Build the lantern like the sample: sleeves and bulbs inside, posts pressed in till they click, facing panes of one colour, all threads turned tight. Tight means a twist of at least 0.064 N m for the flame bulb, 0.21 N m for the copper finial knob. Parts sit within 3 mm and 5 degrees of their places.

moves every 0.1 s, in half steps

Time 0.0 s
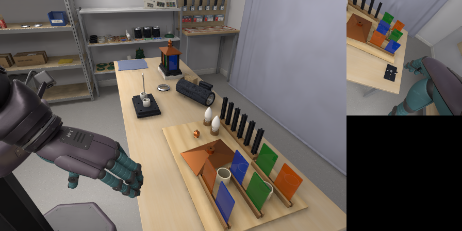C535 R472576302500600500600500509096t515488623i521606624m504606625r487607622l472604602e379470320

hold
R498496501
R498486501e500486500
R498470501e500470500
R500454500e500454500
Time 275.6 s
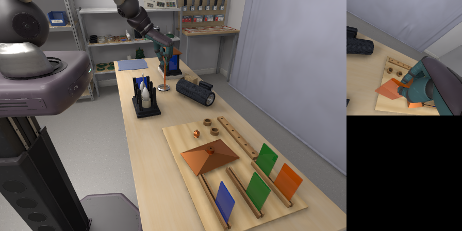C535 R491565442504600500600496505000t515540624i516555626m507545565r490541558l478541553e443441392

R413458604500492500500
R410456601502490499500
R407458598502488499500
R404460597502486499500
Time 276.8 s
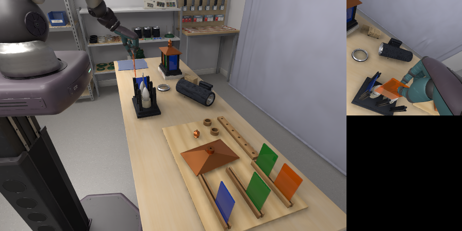C535 R451572483505600501597495525000t515540624i516555626m507545565r490541558l478541553e435452415

R492552503
R497526499
R499508498500498500500
hold
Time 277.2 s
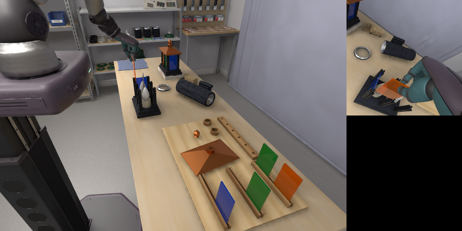C535 R451577483505600502596495526000t515540624i516555626m507545565r490541558l478541553e435456420

hold
hold
hold
hold
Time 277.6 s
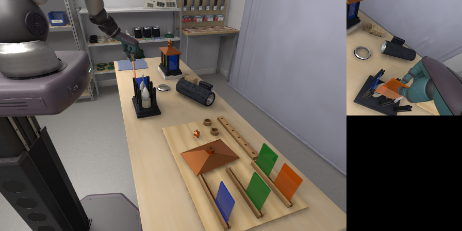C535 R451577483505600502596495526000t515540624i516555626m507545565r490541558l478541553e435456420

R499498496
hold
hold
R501498496
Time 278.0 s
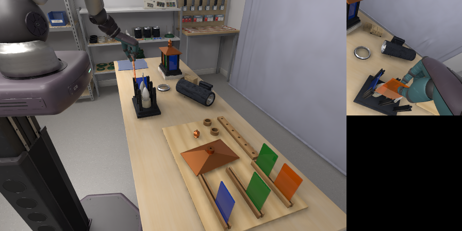C535 R451577483505600502596495526000t515540624i516555626m507545565r490541558l478541553e435456420

hold
hold
R499498498
R499500498
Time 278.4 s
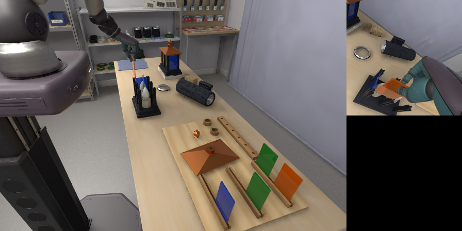C535 R451577483505600502596495526000t515540624i516555626m507545565r490541558l478541553e435456420

R499504498
R499510498500498500500
R499512498
R499514498
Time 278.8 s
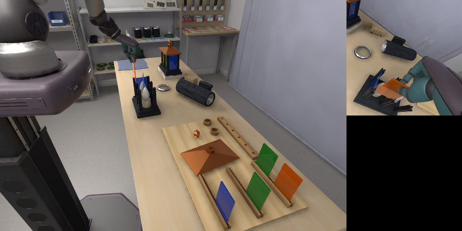C535 R451579483505600502596495527000t515540624i516555626m507545565r490541558l478541553e435457420

R499514496
hold
hold
R499500498
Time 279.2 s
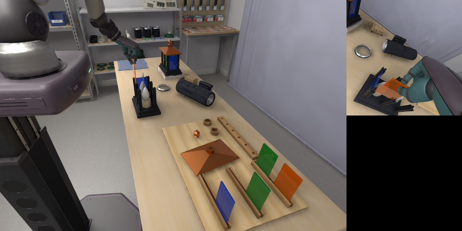C535 R451580483505600502596495527000t515540624i516555626m507545565r490541558l478541553e435458422

hold
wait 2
R499518498
R499542498e493528528
R499566498499500498500
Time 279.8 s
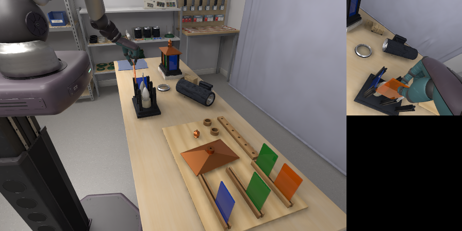C535 R451583483505600502596495527000t515540624i516555626m507545565r490541558l478541553e435460423

R501582497
R501588496
R499590496
R499578496500500500500
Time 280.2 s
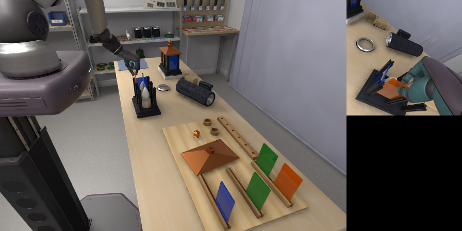C535 R451597483505600501596495527000t515540624i516555626m507545565r490541558l478541553e434470431

R499564496
R499546498
R499532498
R501518497
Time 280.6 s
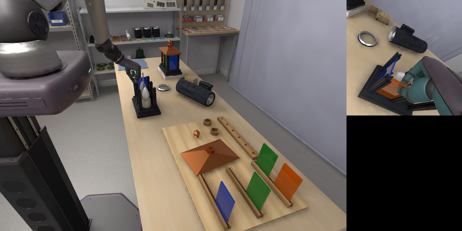C535 R451607483505600501596495527000t515540625i516555626m507545565r490541558l478541553e434477436

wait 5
R499500498t501504499i501496499
Rt500501500i500501500
Rt500498500i500502500
R499498498t500496500i499504500
